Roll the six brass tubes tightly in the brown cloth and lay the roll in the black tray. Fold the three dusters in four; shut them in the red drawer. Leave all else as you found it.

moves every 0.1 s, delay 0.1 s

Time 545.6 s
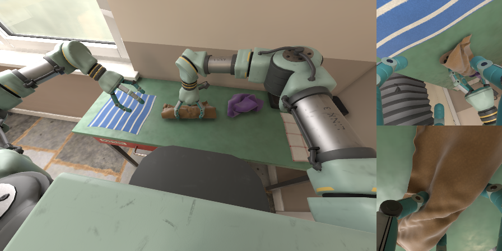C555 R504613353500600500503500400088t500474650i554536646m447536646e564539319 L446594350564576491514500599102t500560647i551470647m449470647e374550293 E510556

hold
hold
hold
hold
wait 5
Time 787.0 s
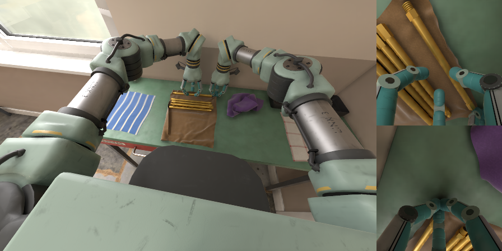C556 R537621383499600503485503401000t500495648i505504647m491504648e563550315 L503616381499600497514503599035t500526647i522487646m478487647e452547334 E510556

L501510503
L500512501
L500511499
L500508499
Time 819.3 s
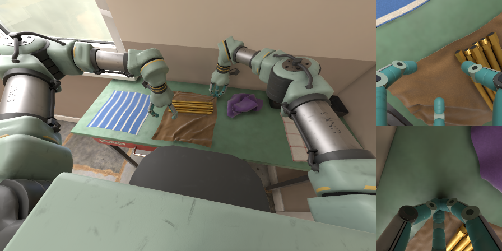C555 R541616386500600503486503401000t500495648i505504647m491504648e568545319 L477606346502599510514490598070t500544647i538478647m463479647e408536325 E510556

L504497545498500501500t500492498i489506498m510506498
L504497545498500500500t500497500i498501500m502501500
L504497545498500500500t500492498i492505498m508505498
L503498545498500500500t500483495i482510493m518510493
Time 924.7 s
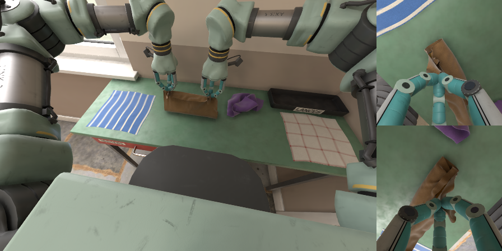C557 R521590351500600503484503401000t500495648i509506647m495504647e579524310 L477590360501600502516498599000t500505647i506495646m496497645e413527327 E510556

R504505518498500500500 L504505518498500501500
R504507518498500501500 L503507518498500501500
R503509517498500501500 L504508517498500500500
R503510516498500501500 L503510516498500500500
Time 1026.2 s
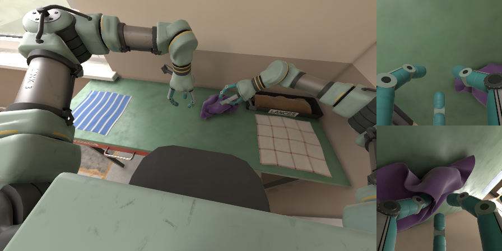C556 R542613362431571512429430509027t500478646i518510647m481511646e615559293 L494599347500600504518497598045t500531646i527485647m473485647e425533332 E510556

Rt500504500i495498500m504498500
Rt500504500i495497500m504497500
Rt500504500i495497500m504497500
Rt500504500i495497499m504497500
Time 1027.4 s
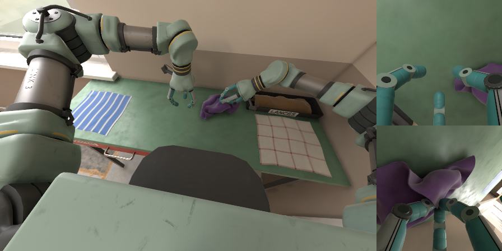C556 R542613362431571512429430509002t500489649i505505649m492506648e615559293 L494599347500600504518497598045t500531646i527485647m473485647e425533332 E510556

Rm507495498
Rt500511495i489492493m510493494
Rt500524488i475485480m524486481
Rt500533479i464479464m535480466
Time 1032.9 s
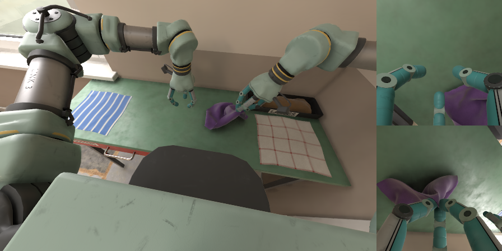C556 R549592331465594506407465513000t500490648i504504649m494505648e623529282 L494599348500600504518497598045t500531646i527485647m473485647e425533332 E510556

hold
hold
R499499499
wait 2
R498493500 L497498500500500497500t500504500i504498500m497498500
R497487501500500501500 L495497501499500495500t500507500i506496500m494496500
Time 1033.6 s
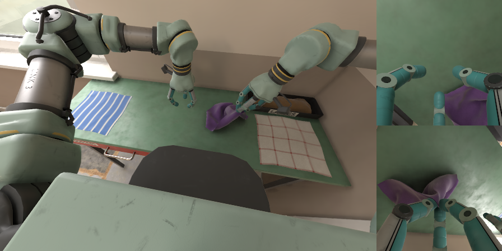C556 R549592330466594506407466513000t500490648i504504649m494505648e622528282 L494599347500600504518497598045t500531646i527485647m473485647e425533332 E510556

R495477504501500502500 L492496502498500491500
R493471506501500503500 L490495503497500488500
R492466507501500503500 L488494504497500485500
R492464507500500503500 L488494504497500484500
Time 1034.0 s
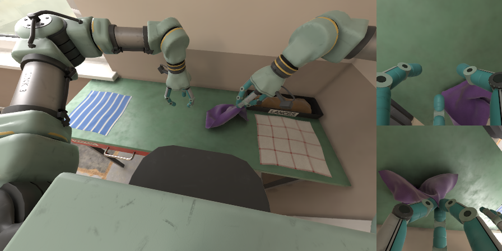C556 R548585332464593506408464512000t500490648i504504649m494505648e622526282 L492598348510600501517497598059t500537646i532481647m468481647e419535331 E510556

R492463507500500503500 L488494504497500484500
R492463508501500504500 L488494503497500484500
R492464508 L488494504497500484500
R492464508501500503500 L488494504497500484500
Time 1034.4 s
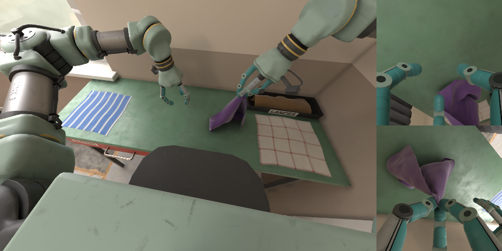C556 R549574332461592507409461513000t500490648i504504649m494505648e624522279 L493596347527596498517497599059t500537646i533481647m467481647e412540325 E510556

R492464509 L488494504496500484500
R491464509500500502500 L488494504496501484500
R490465510 L488494504497501484500
R490465511 L489494504497500485500
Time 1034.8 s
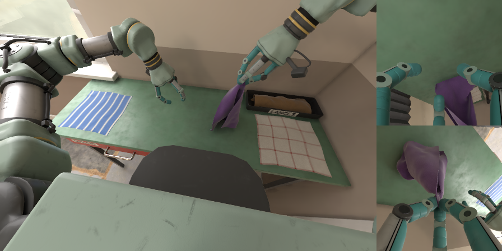C556 R547563335459591507410458513000t500490648i504504649m494505648e620517281 L489595349543590494517499599059t500537646i533481647m467481647e403546321 E510556

R489465511 L489494504497500485500
R490465511 L489494504496500484500
R489465511 L489494504497500484500
R490466511 L489495503497500484500
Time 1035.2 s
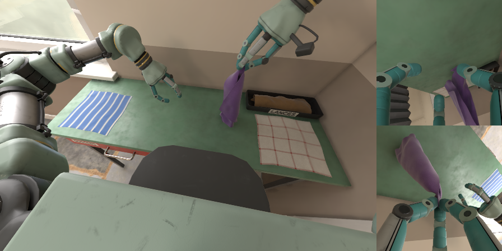C556 R543553339459591507410458513000t500490648i504504649m494505648e615512283 L486593350557582491517499599059t500537646i533481647m467481647e396551316 E510556

R491470510 L490495503497500487500
R493477507 L492496502498500489500
R496485504
hold
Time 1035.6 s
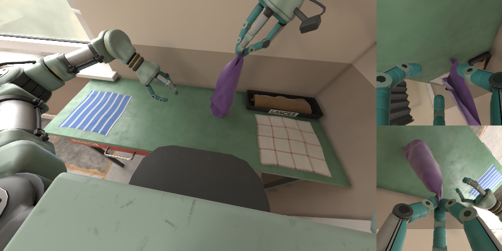C556 R541544342459591507410458513000t500490648i504504649m494505648e610507285 L484592351568572488517500599059t500537646i533481647m467481647e391556312 E510556

hold
hold
hold
hold
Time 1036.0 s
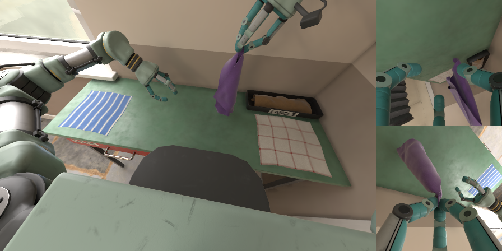C556 R540543343459591507410458513000t500490648i504504649m494505648e608506285 L484592352570571489517499599059t500537646i533481647m467481647e390557312 E510556

hold
R502499498 L502498498
hold
hold
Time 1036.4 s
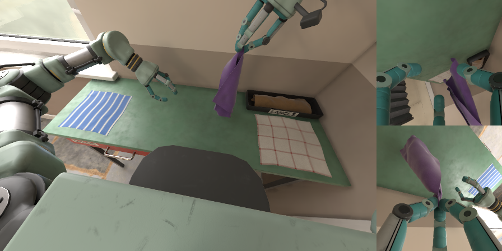C556 R540543343459591507410458513000t500490648i504504649m494505648e608506285 L484592351570571488517499599059t500537646i533481647m467481647e390557312 E510556

R501499499 L501499498
hold
hold
hold
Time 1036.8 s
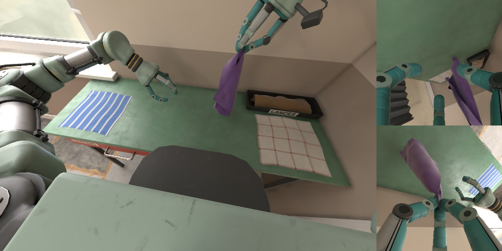C556 R541543343459591507410458513000t500490648i504504649m494505648e608506285 L484592351570571488517499599059t500537646i533481647m467481647e390557312 E510556

hold
hold
hold
hold
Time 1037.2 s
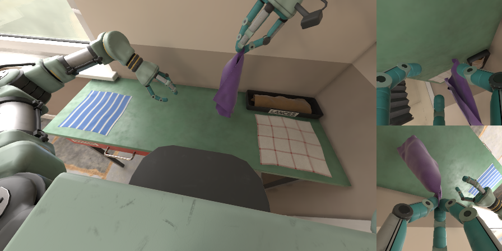C556 R541543343459591507410458513000t500490648i504504649m494505648e608506285 L484592351570571488517499599059t500537646i533481647m467481647e390557312 E510556

hold
hold
hold
hold
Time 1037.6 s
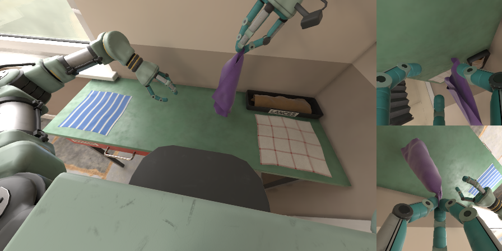C556 R541543343459591507410458513000t500490648i504504649m494505648e608506285 L484592351570571488517499599059t500537646i533481647m467481647e390557312 E510556

hold
hold
hold
hold
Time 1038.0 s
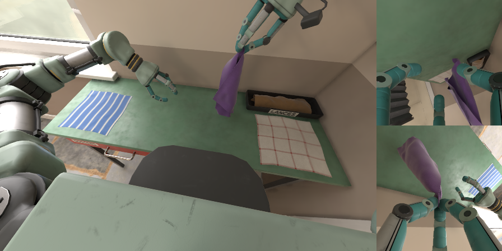C556 R541543343459591507410458513000t500490648i504504649m494505648e608506285 L484592351570571488517499599059t500537646i533481647m467481647e390557312 E510556

hold
hold
hold
hold
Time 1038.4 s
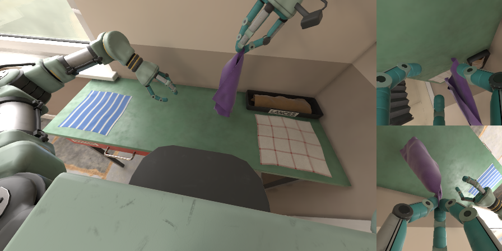C556 R541543343459591507410458513000t500490648i504504649m494505648e608506285 L484592351570571488517499599059t500537646i533481647m467481647e390557312 E510556

hold
hold
hold
hold
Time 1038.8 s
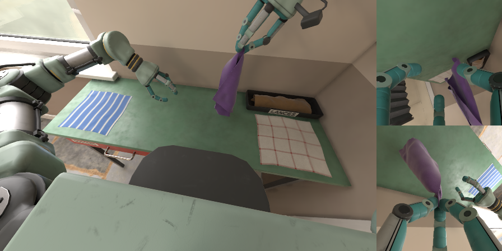C556 R541543343459591507410458513000t500490648i504504649m494505648e608506285 L484592351570571488517499599059t500537646i533481647m467481647e390557312 E510556

hold
hold
hold
hold
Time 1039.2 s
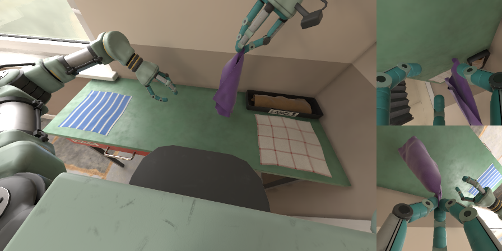C556 R541543343459591507410458513000t500490648i504504649m494505648e608506285 L484592351570571488517499599059t500537646i533481647m467481647e390557312 E510556

hold
hold
hold
hold
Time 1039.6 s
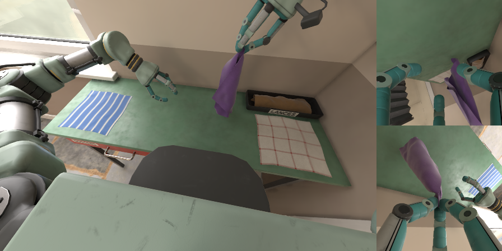C556 R541543343459591507410458513000t500490648i504504649m494505648e608506285 L484592351570571488517499599059t500537646i533481647m467481647e390557312 E510556

hold
hold
hold
hold
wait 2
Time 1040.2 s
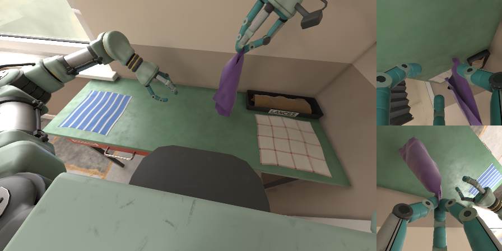C556 R541543343459591507410458513000t500490648i504504649m494505648e608506285 L484592351570571488517499599059t500537646i533481647m467481647e390557312 E510556

hold
hold
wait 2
L506497497499500499500t500494500i494504500m506504500
L513495494499500497500t500488500i489506500m510506500
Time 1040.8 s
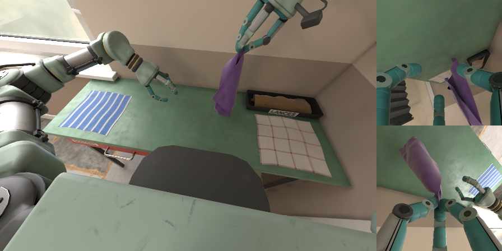C556 R541543343459591507410458513000t500490648i504504649m494505648e608506285 L484592351570571488517499599059t500537646i533481647m467481647e390557312 E510556

L523492490499500495500t500488500i489506500m511506500
L530491488499500493500t500497500i496502499m504502499
L535489486499500492500t500488496i484510493m516509493
L538489485499500491500t500498499i497502499m503502499
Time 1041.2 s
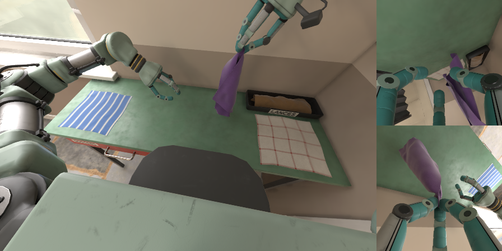C556 R541543343459591507410458513000t500490648i504504649m494505648e608506285 L489590349572568488517500599037t500526647i523487647m477486647e392558313 E510556

L538489485498500491500t500487495i484509493m515509493
L538489484498500490500t500502502i504497503m496498503
L538489484498500491500t500495499i493504498m507504498e517508511
L538489484499500491500t500505503i508496504m493496504
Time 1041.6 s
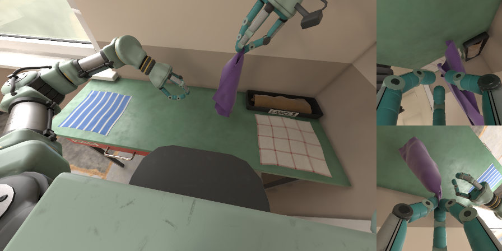C556 R541543343459591507410458513000t500490648i504504649m494505648e608506285 L501587345578561486517500599014t500517643i512493642m487493642e396561316 E510556

L538489485499500491500m495497503
L537489485499500491500i507496503
L532490487499500492500t500502501
L525492489499500493500
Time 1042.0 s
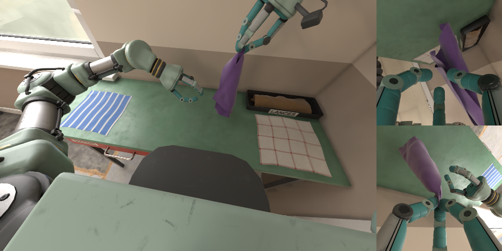C556 R541543343459591507410458513000t500490648i504504649m494505648e608506285 L513584340584552485517500599027t500522646i518490646m481489646e401564319 E510556

L515495493
L508497495
L503497498
hold
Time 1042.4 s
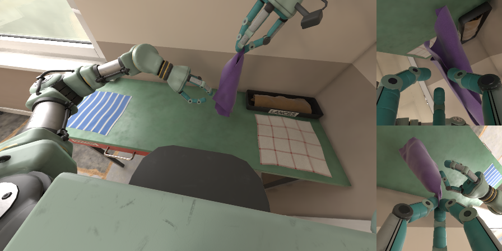C556 R541543343459591507410458513000t500490648i504504649m494505648e608506285 L519582338587547485517500599029t500523647i520489647m481489647e404566320 E510556

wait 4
L499499499
hold
hold
hold
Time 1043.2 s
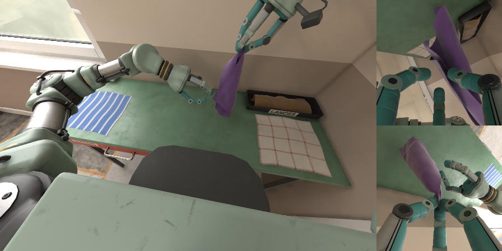C556 R541543343459591507410458513000t500490648i504504649m494505648e608506285 L520581338587547485517500599029t500523647i520489647m481489647e404566320 E510556

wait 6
L503500499
L507502499
L512505498
L515508497
L517509497
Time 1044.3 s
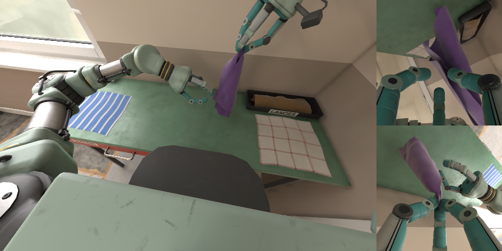C556 R541543343459591507410458513000t500490648i504504649m494505648e608506285 L521582338587547485517500599029t500523647i520489647m481489647e405566321 E510556

L518510497
L516508497
L513506497
L508503498
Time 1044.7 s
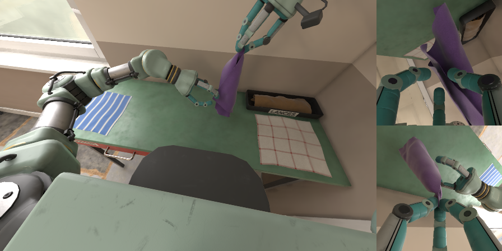C556 R541543343459591507410458513000t500490648i504504649m494505648e608506285 L526586337587547485517500598029t500523647i520489647m481489647e410568323 E510556

hold
hold
hold
Lt500496500i496502500m504502500
Lt500495500m505503500
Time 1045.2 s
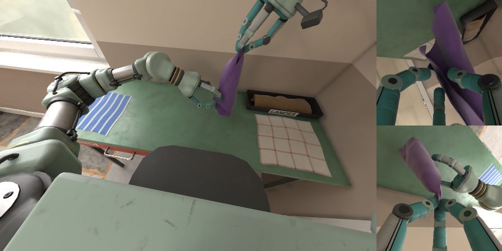C556 R541543343459591507410458513000t500490648i504504649m494505648e608506285 L528587337587547485517500599029t500523647i520489647m481489647e411569323 E510556

Lt500495500i495503500
Lt500495500i495503500m505503500
Lt500495500i495503500m505503500
Lt500495500i495503500m505503500
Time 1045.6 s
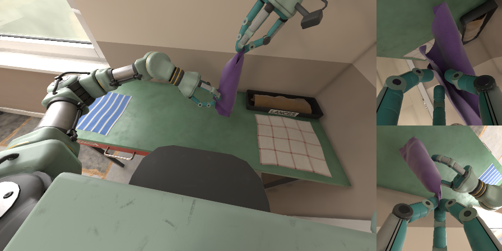C556 R541543343459591507410458513000t500490648i504504649m494505648e608506285 L528587337587547485517500599018t500517647i515491647m485491647e411569323 E510556

Lt500495500i495503500m505503500
Lt500495500i495503500m505503500
Lt500495500i495503500m505503500
Lt500495500i495503500m506503500
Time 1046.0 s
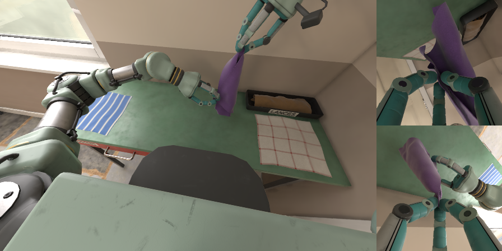C556 R541543343459591507410458513000t500490648i504504649m494505648e608506285 L528587337587547485517500599005t500511647i509494647m491495647e411569323 E510556

Lt500494500i494503500m506504499
Lt500493499i493504499m508505498
Lt500496498i494504498m505503497
Lt500483491i481511487m520512487
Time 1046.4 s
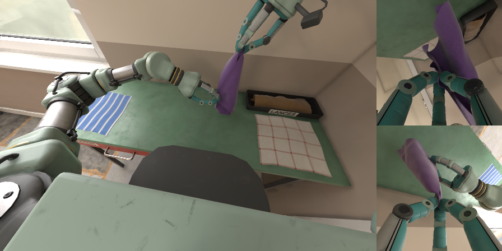C556 R541543343459591507410458513000t500490648i504504649m494505648e608506285 L528587337587547485517500599002t500509649i507495649m492495650e411569323 E510556

Lt500472482i468519473m533520472
Lt500465474i461523459m541524459
Li461523460
hold
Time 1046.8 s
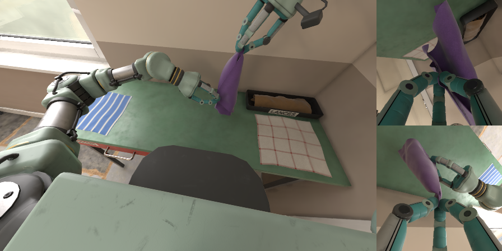C556 R541543343459591507410458513000t500490648i504504649m494505648e608506285 L528587337587547485517500599000t500509649i506497649m493495649e411569323 E510556

L500499499t500465475
L500499500
hold
hold
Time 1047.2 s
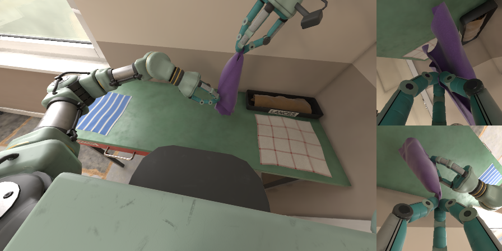C556 R541543343459591507410458513000t500490648i504504649m494505648e608506285 L528587337587547485517500599000t500509649i506497648m493495649e411569323 E510556

hold
L500499500
hold
hold
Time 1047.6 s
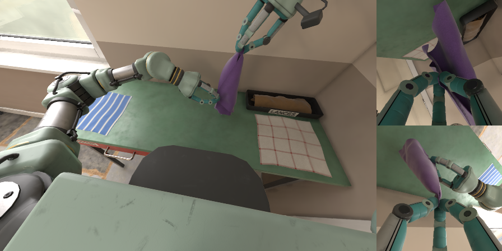C556 R541543343459591507410458513000t500490648i504504649m494505648e608506285 L528587337587547485517500599000t500509649i506497648m493495649e411569323 E510556

L500498500
hold
hold
hold
hold
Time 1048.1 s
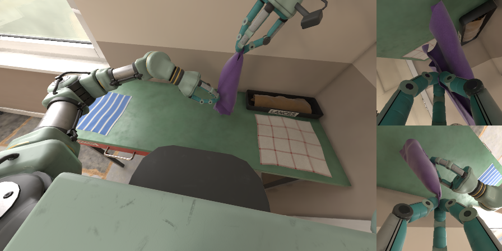C556 R541543343459591507410458513000t500490648i504504649m494505648e608506285 L528587338587547485517500599000t500509649i506497648m493495649e411569324 E510556

hold
hold
L500499499
hold
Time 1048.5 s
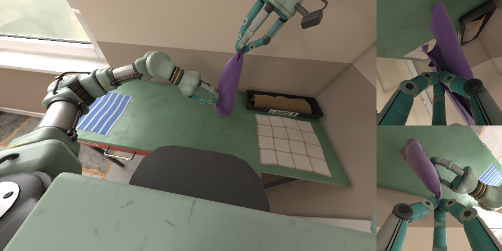C556 R541543343459591507410458513000t500490648i504504649m494505648e608506285 L528587338587547485517500599000t500509649i506497648m493495649e411569324 E510556

hold
hold
hold
hold
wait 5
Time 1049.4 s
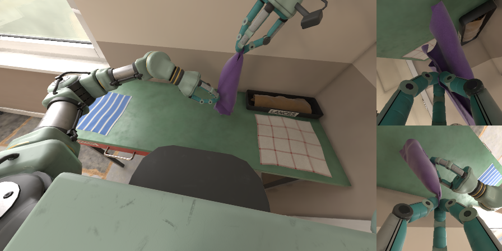C556 R541543343459591507410458513000t500490648i504504649m494505648e608506285 L528587338587547485517500599000t500509649i506497648m493495649e411569324 E510556

hold
hold
hold
hold
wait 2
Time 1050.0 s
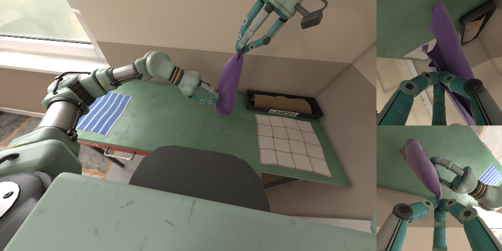C556 R541543343459591507410458513000t500490648i504504649m494505648e608506285 L528587338587547485517500599000t500509649i506497648m493495649e411569324 E510556

hold
hold
hold
hold
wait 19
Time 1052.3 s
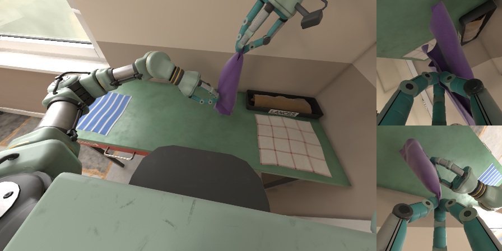C556 R541543343459591507410458513000t500490648i504504649m494505648e608506285 L528587338587547485517500599000t500509649i506497648m493495649e411569324 E510556

hold
hold
hold
hold
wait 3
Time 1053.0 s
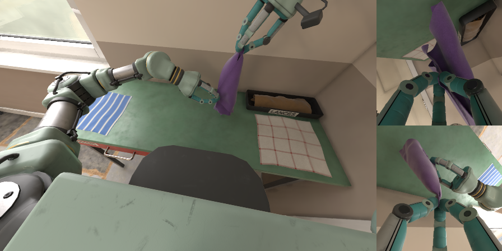C556 R541543343459591507410458513000t500490648i504504649m494505648e608506285 L528587338587547485517500599000t500509649i506497648m493495649e411569324 E510556

hold
hold
hold
hold
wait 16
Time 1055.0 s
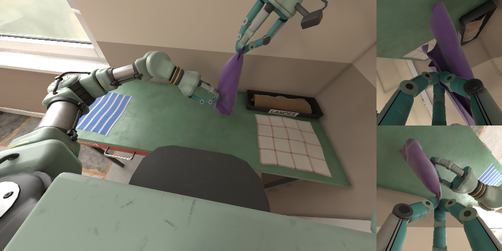C556 R541543343459591507410458513000t500490648i504504649m494505648e608506285 L528587338587547485517500599000t500509649i506497648m493495649e411569324 E510556

hold
hold
hold
hold
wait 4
